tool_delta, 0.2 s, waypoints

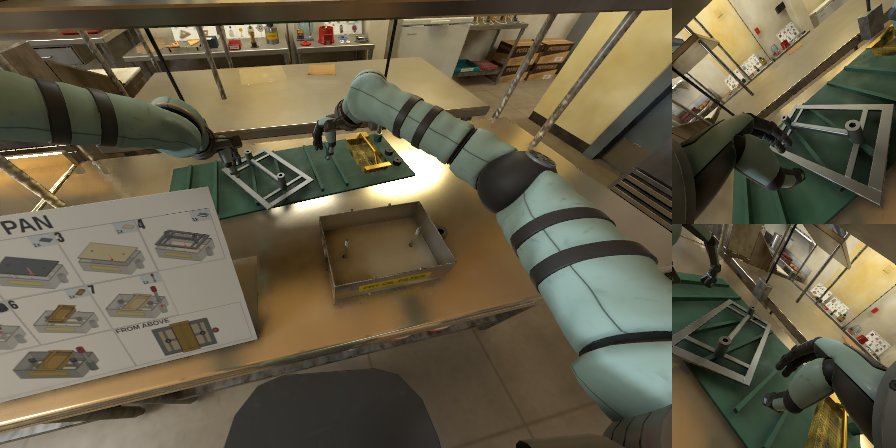R -31 341 524, -18 98 -3, -52 -7 85, 32, tips 13 17 105, 20 62 105, 6 62 105. L -250 353 466, 14 98 11, 26 7 -96, 32, tips 13 -17 104, 20 -62 105, 5 -62 105. Base. Camera 1365, 1 78 63, 100 -1 0

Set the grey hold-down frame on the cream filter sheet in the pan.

R505502501500500501500t500499500i500500500m500500500 L497498499500500500499t500500500i499500499m500500500 B500500500
